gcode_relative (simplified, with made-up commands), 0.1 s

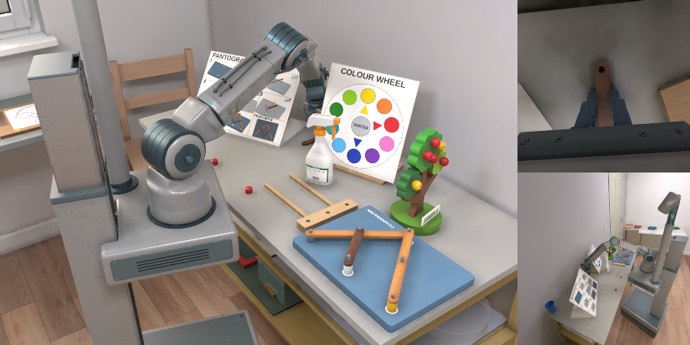R 579 432 15, 20 6 -98, 31 -95 0, 20. Camera 1 -1087 852, 19 83 -52, 97 -25 -4

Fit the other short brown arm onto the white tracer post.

G91 G1 X-1.0 Y0.0 Z6.0 A0.0 B0.0 C-1.0 S0.0
